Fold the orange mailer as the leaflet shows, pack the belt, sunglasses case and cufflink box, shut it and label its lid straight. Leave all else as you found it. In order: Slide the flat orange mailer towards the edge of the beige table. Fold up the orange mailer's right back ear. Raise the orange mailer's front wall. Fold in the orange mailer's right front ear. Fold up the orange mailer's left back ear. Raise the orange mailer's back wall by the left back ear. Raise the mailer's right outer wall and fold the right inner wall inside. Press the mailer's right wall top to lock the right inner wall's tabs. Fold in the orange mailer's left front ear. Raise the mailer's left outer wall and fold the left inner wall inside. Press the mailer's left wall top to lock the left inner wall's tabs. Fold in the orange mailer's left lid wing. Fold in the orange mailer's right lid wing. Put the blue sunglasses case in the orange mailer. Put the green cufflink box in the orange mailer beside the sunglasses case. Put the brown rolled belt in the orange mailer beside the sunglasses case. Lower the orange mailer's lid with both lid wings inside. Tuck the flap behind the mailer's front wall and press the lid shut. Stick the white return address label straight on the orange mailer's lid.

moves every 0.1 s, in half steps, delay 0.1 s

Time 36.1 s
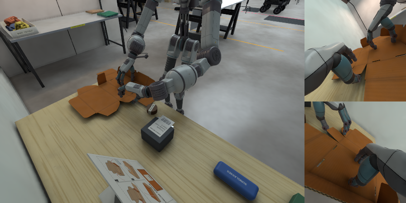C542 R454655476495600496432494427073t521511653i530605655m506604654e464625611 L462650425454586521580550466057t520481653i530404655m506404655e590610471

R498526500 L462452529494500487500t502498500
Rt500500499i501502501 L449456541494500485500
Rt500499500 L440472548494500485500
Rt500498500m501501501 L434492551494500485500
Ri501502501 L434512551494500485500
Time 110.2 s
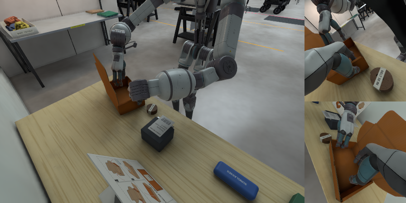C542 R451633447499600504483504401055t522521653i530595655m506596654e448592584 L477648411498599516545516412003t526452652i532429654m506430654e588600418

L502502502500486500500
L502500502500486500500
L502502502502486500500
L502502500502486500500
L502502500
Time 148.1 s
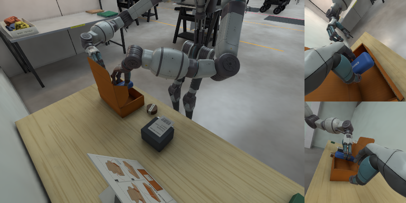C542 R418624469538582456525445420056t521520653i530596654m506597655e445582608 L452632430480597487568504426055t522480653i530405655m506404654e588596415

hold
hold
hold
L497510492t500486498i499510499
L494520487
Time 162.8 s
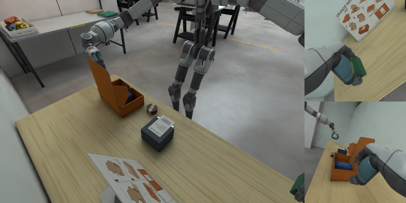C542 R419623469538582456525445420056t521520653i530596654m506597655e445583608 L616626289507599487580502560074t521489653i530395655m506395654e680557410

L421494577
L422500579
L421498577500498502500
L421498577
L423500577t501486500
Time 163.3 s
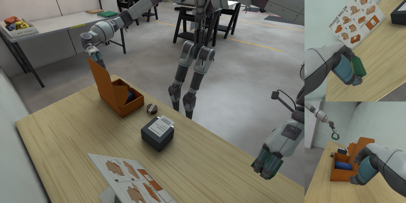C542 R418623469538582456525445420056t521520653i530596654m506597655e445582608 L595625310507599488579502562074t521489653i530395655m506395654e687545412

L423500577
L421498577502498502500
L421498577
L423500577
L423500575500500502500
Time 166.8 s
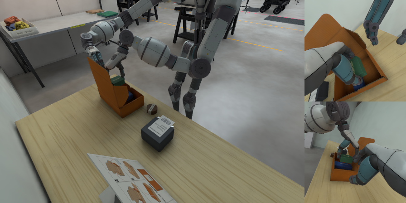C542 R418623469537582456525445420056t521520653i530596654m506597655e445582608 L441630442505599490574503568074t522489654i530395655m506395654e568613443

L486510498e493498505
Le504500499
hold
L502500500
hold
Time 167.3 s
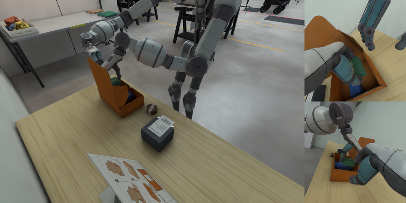C542 R419623469537582456525445420056t521520653i530596654m506597655e445582608 L437632442504599490574504567074t522489654i530395655m506395654e563612445

L500518500
L502554500500498500500
L504582499
L502590500e522520511
L500572500
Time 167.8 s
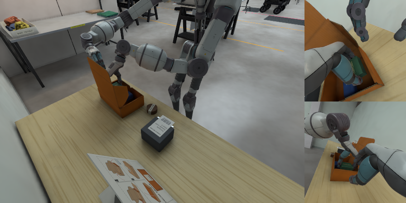C542 R419623469538582456525445420056t521520653i530596654m506597655e445582608 L438645442504599490573504568074t522489654i530395655m506395654e566615448

L502550500
L500524500t500493500i499504500m500503500
L500508500t500499500i500500501m500501500
Lt500501500i500499500m500499500
Lm500499500
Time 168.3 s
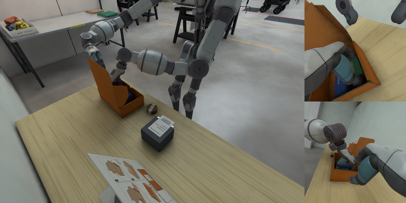C542 R418623469537582456525445420056t521520653i530596654m506597655e445582608 L437654442504599490573504568076t522490654i530393655m506394655e568617449

Lt500501500i500500499m500499500
Lt500501500i500499500m500499500
Lt500505500i500495500m500495500
Lt500507500i500493500m500494500
Lt500505500i500496500m500496500
Lm500498500
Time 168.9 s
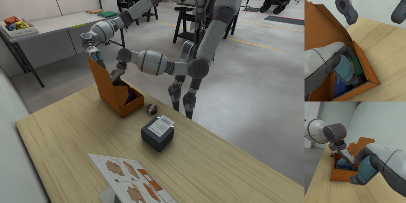C542 R418623469537582456525445420056t521520653i530596654m506597655e445582608 L438654442504599490573504568086t522495654i530388655m506389655e568617449

Lm500499500
Lt499500500m500498500
L500500500
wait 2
L500460500
L500420500
L498400498m500501500e479476479
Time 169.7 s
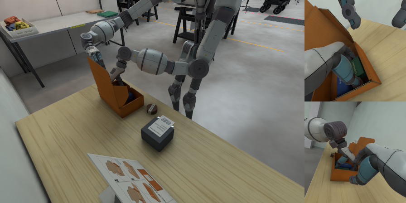C542 R418623469538582456525445420056t521520653i530596654m506597655e445583608 L438649442504599490573504568090t521497654i530387655m506386655e568617449

L506412497i500501500e485476476
L540440481502498500500t500501500m500501500
L574468464504496501500t500496500i500504500m500502500
L595488455506496503500t500499500i500501500m500501500
L596486451504496503500t500498500i500502500m500501500
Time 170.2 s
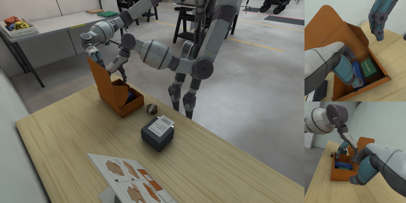C542 R418624469538582456525445420056t521520653i530596654m506597655e445583608 L451632436502600492572504570086t521495654i530390655m506388655e577616441

L597486453504496503500i500499500e590506466
L595486455506494501500e590502466
L595488453506494501500e591500470
L592488451504496501500e591496474
L592488447504496501500e594492475
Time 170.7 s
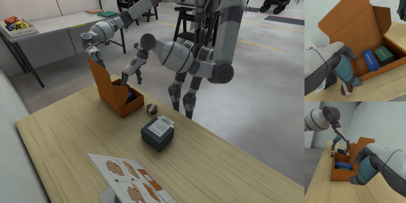C542 R418623469538582456525445420056t521520653i530596654m506597655e445582608 L473628424499600496569504572086t521495654i530389655m506388655e596617434

L589488444506494503500e592488478
L582494435506494503500
L574506432504496501500
L551536445504496501500
L531564464
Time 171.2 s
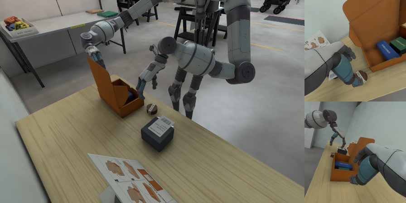C542 R418623469537582456525445420056t521520653i530596654m506597655e445582608 L495627408496600500566502575086t521495654i530389655m506388655e621613428

L514552482
hold
hold
L500500502
hold
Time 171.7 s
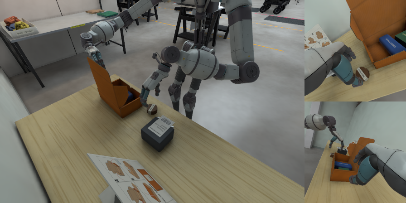C542 R418623469537582456525445420056t521520653i530596654m506597655e445582608 L498636405496600501565502576086t521495654i530389655m506388655e628614430

hold
L493538505
L487576510500498500500e503518522
L491584509
L496566503
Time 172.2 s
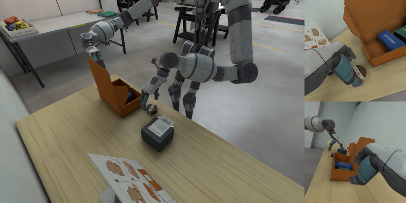C542 R419624469538582456525446420056t521520653i530596654m506597655e445582608 L496646406497600501565501576086t521495654i530389655m506388655e628616432

L500544500
L502526502
L502512502
hold
hold
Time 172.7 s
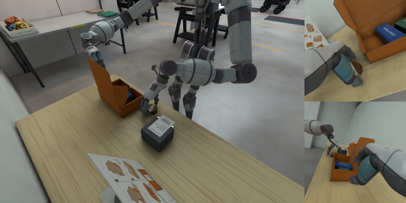C542 R418623469537582456525445420056t521520653i530596654m506597655e445582608 L496654407496600501565502576086t521495654i530389655m506388655e629618436

hold
Lt500499500i500503500m500503500
Lt500497500i500505500m500505500
Li500505500m500505500
Li500505500m500505500
Lt500497500i500505500m500505500
Li500505500m500505500
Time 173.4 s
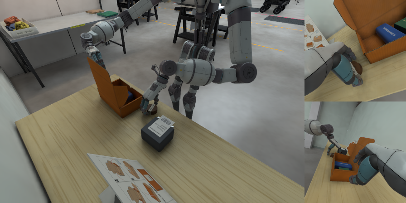C542 R418623469537582456525445420056t521520653i530596654m506597655e445582608 L496654407496600501565502576078t521493654i530394655m506393655e629618436

Lt500497500i500505500m500505500
Lt500497500i500505500m500505500
Lt500497500i500505500m500505500
Lt500497500i500505500m500505500
Lt500497500i500505500m500505500
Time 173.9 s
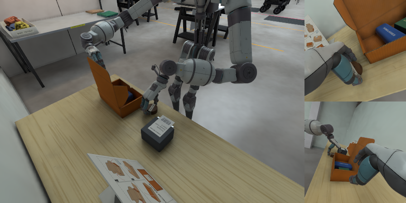C542 R418623469537582456525445420056t521520653i530596654m506597655e445582608 L496654407496600501565502576067t521489654i530402655m506401655e629618436

Lt500496500i500505500m500505500
Lt500501500i500505500m500500499
Li500505500
Li500505500m500499500
Lt500499500i500501500
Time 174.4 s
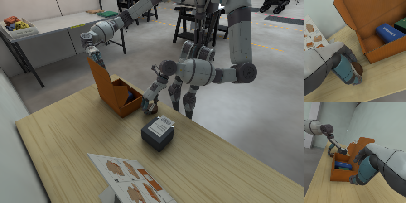C542 R418623469537582456525445420056t521520653i530596654m506597655e445582608 L496654407496600501565502576062t522488654i530409655m506404654e629618436

Lt500492499i500502499m500502500
Lt501486499i500505499m500504499
Lt501484499i500509499m500505499
Li500509498
Lt500485499i500512498m500507499
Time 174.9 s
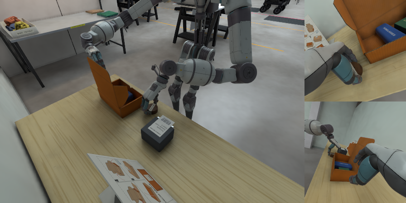C542 R418623469537582456525445420056t521520653i530596654m506597655e445582608 L496654406496600501565502576058t522485653i530410655m506404654e629618436

hold
Lt501484499
hold
hold
L500480500
L500458500
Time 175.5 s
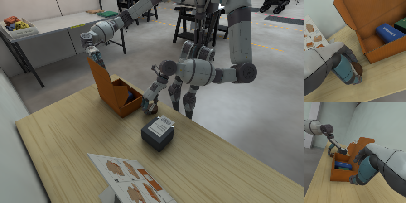C542 R418623469537582456525445420056t521520653i530596654m506597655e445582608 L496654407496600501565502576057t521486653i530412655m506405655e629618436

L500430498500502500500
L498412500500504502500
L495404505500506502500e483476466
L488410516502506500500e474478469
L469434536502506500500e454494486
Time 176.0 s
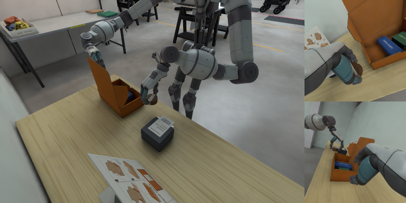C542 R418623469537582456525445420056t521520653i530596654m506597655e445582608 L496633407495600501567503574057t521486653i530412655m506405655e627614430

L445464554500506502500
L426490550500506500500
L412496534500506502500
L406502519500506502500
L406512506502506502500
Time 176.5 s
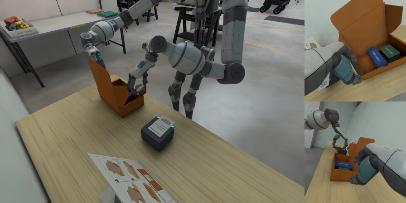C542 R418623469537582456525445420056t521520653i530596654m506597655e445582608 L478627418494600502571503570057t521486653i530412655m506405655e610615430

L412522490500504502500
L424530478e446492503
L455524484500502502500
hold
hold
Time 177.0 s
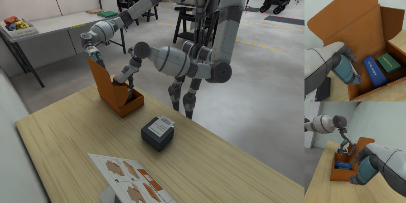C542 R418623469537582456525445420056t521520653i530596654m506597655e445582608 L459632416494600503573502568057t521486653i530412655m506405655e592614432

hold
hold
hold
L500538498
L500574498
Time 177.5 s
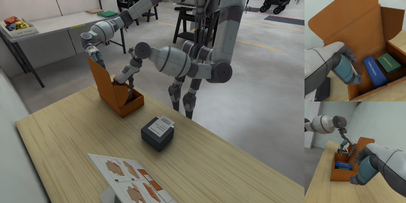C542 R418623469537582456525445420056t521520653i530596654m506597655e445582608 L460632415493600503573503568057t521486653i530412655m506405655e593614432

L502592502
L502582502
L500562500
L500540500t501487499i499507499m500504499
L500516500t500496500i500502500m500501500
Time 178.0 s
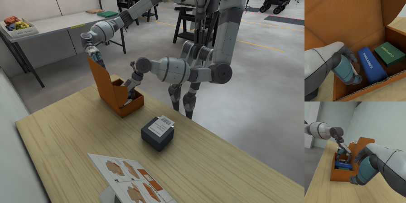C542 R418623469537582456525445420056t521520653i530596654m506597655e445582608 L460653415493600503573503568057t521486653i530412655m506405655e596619438

Lt500501500i500499500m500499500
hold
Lt500501500m500499500
Lt500501500i500499500m500499500
Lt500503500i500497500m500497500
Lt500506500i500491500m500493500
Lt500507500i500486500m500491500
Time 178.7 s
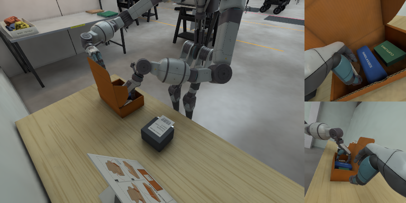C542 R418623469538582456525445420056t521520653i530596654m506597655e445582608 L460654415493600503573503568062t522489653i530409655m505403655e597619438

Lt500503500i500488500
Lt500499500
Lt500497500m501497500
Lt500496500
hold
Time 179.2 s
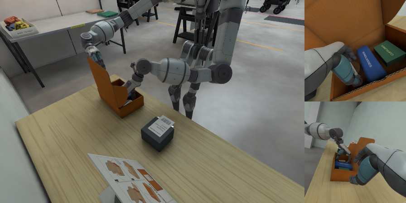C542 R418623469537582456525445420056t521520653i530596654m506597655e445582608 L460654415493600503573503568077t522492653i530395655m506394655e597619438

hold
hold
L502466502m500499499e498490486
L503430504e493484479
L502404502m500501500e485480476
L504406503502502500500i500501500e484480474
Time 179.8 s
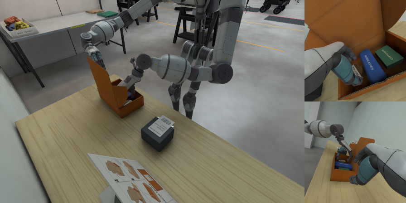C542 R418623469537582456525445420056t521520653i530596654m506597655e445582608 L460644416493600503573504568076t522490653i530395655m506393654e597618436

L517434508506514501500t500496500i500504500m500505501
L532468512510526503500
L542488515512532502500i500504500m499505500
L543488517515534504500t500496500i500503500m499504500
L543486517515534504500t500498500i500502500m500501500
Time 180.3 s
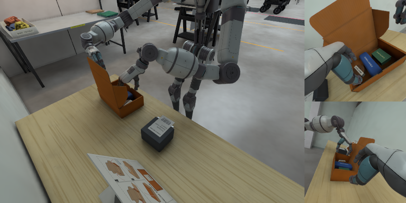C542 R418623469538582456525445420056t521520653i530596654m506597655e445583608 L467632419492599511585501553067t522487654i530399655m506398655e602614429

L543488517515532504500t500489499i500507499m500504499
L542490515515532504500t499499500i500501500m500501500
R498498498500502498500t500498500i500502500m500501499 L543490504515532508500t500495500i500504500m500503500
R488484483496512488500t500495500i500505500m500505499 L549492477516528514500t500504500i500497500m500499500
R476470471495520478500t500495500m500505500 L556496450517522522500
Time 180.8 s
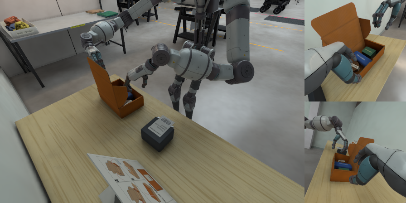C542 R418623469538581455523445420058t521519653i530597654m506597654e445583608 L478628423492597525597501526057t522481653i530403655m506402655e616609423

R469464464495524474500 L558496436518520526500m500499500
R467462462494526473500 L556498434518520526500
R469464464494528473500e501504492 L556498436518520526500
R467464466494528473500e501502494 L548496437516518526500t500501500i500499500m500498500
R467464466494526473500e503504492 L518482439514510526500t500502500i500498500
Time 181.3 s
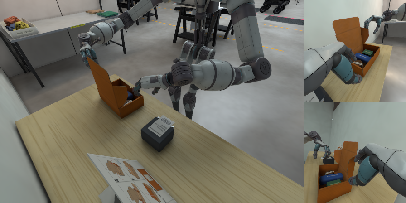C542 R410612459545568442490440421066t521515653i530601654m506602655e445585605 L493627407477588541597521509062t522484653i530401654m506401655e634605421

R471468467495526474500e503508492 L480470442514502526500
R483482478496516484500e504506497 L452464444512496527500m500499500
R493494493497506494500 L438458446512492529500
L432454446512490529500
L434454446510490527500
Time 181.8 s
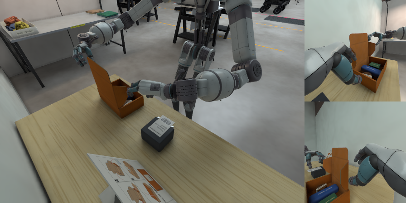C542 R405606453546559434469440426066t521515653i530601654m506602655e446585603 L483616392455574550588545513066t521485653i530399654m506399655e626609423

L434454446510490527500
L439458452510490527500
L460474471506494517500
L485492490
hold
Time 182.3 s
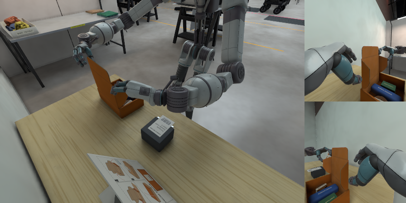C542 R405606453546559433469440426066t521515653i530601654m506602655e446586603 L469606381438559552577560522066t521485653i530399654m506399655e607611426

R502498500
hold
hold
R500500500
R502498502
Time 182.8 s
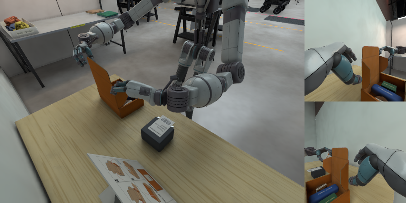C542 R405606453546559433469440426066t521515653i530601654m506602655e446586603 L469606381438559552577560523066t521485653i530399654m506399655e607611426

hold
hold
hold
R500500498
R506500485 L487500508
R517500461 L467500523
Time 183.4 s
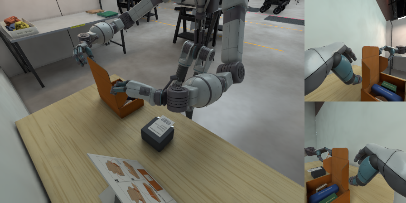C542 R405606453546559433469440426066t521515653i530601654m506602655e446586603 L469606381438559552577560523066t521485653i530399654m506399655e607611426

R527500444 L450500533
R528500440e495502462 L444500536
R532502449t500501500i500498500m500498500 L454500536500498500500t500498500i500501500m500501500
R536500467 L471500538t500494500i500503500m500502500
R538502481t500505500i500496500m500496500 L485502538t500496500m500503500
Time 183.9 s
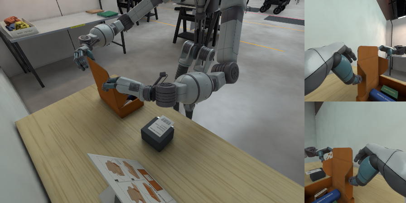C542 R412606440546559434470440426066t521515653i530601654m506602655e445587595 L457606389438559552577560523066t521485653i530399654m506399655e600613428

R532502486500500502500t501503500i500498500m500499500 L488502534498500500500t500496500m500501500
R528504486t502513499i500493500m500496499 L490504530t501487498i500509499m500505499
R526504484500500502500t502522497i500487498m500493498 L488504528498500500500t502477496i499515498m500508498
R525508493500502502500t502516498i500491499m500495499 L495508527498500500500t502483498i500510499m500506499
R525508507499502504500t501509499i500494499m500496500e503500520 L509510525496500501500t502487498i500509499m500506499
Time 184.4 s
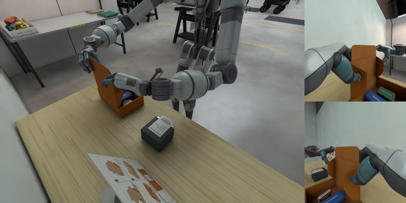C542 R420607436545560434471440425051t521523653i530593654m506596654e446588594 L454607397438560551577560522048t521474652i530408654m506405654e600615431

R525512519501500506500t501506499i500495500m500496500e504500528 L519514524494500501500t501491499i500509499m500506500
R525514521501500508500i500494500m500496500e506502527 L523516523492498501500t501491499i500509499m500506500
R523520521501500508500t501507500i500494500m500496500e508504527 L523520521492498501500t501493499
R521522521501502508500t501507499i500494499m500496500e508504529 L525522519492500501500t500498500i500504500m500502500
R522528525501502508500t500508499i500493499m500496500e510508531 L529530518490500499500t500501500i500502500e540510509
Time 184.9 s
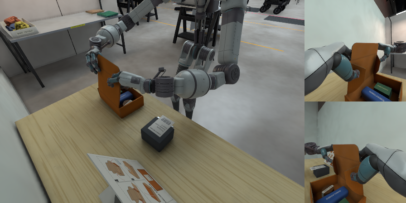C542 R426610440541563434473439426035t521533652i530586654m506589653e447589601 L458611403437562546576562520028t521463651i530415653m506413653e607618435

R522538531501500510500t500503500i500495500e515512536 L535538520490498499500i500499500m500499500
R521544536502500514500t499500500i500498500m500499500e519514538 L537544517488498500500i500501500
R519550534500502516500t499497500i500501500m500502500e523516535 L536550515486498500500i500500499
R516556530500502516500t499499500i500500499m500502500e524520529 L532554514484498500500i500502500
R511560525502502516500t500499500m500502500e525524523 L526560511484498500500i500501500
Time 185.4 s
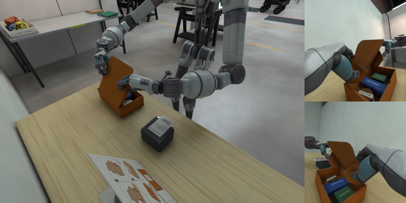C542 R432620448532567434479437426031t522535652i530586654m506586653e452591610 L467620408436567538576564514031t522464651i530413654m506413653e618622440

R506546515502502512500t500499500i500499500m500502500e520520513 L515546506488498500500t499500500i500501500
R503522506i499500500 L506522501494500501500
Rm500499500 Li500502499
Rm500499500 L498504498
Ri500499500 Li499503499
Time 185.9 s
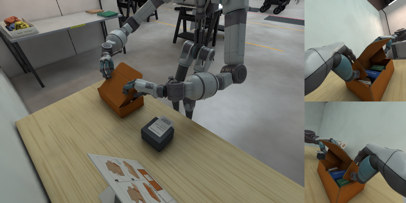C542 R434629452526570433483436425035t522533652i530587654m506589653e456595614 L471629409436569532575565509032t521465651i530413654m506413653e623624444

R496496499506494497500t500496500i501503500m500503500
R490484499513484492500t500489501i501508500m500507500
R486474500521476489500t500486502i500509501m500507501
R486474500523474489500t500486502i500506501m500505501
R490474497527482488500t500495501i500501501m500501501
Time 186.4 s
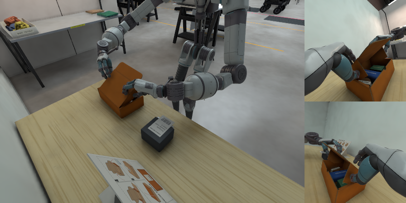C542 R433626452536574443488443419049t521524653i530594654m506593654e449588610 L471629409436570532575565509032t521465651i529413653m506413653e623624444

R493472493529496488500t500497500i500502500m500504500 Li500503500
R492468487531508492500t500497500i500506500m500507500 Lt501498499
R494472487533514492500t500495500i500507500m500508500e453416480
R494472485533516492500e457416478
R494474487533516494500e464424472 Li501503499
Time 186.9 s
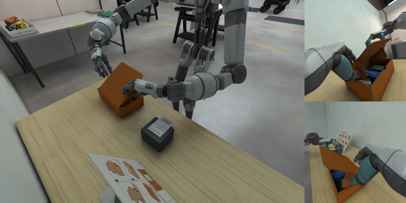C542 R431620451545582465485468406065t521515654i530601655m506601654e437570603 L471630409436570532575565509031t521465651i529413653m506413653e623624444

R494474487533516494500e472432469
R494472487531516492500e475438465 Li500504499
R498474488529516494500 Lt501498500
R507478489526520499500
R519480487521526503500
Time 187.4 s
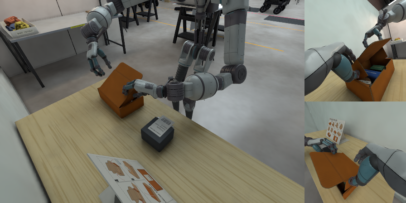C542 R430613449547586483470498405069t521513654i530603655m506603654e430553595 L471630409436570532575565509031t521465651i530414653m506413653e623624444

R531486490515530508500
R539488489510532511500
R541486489508534511500
R541486489508534511500
R541486489508534513500e497494476
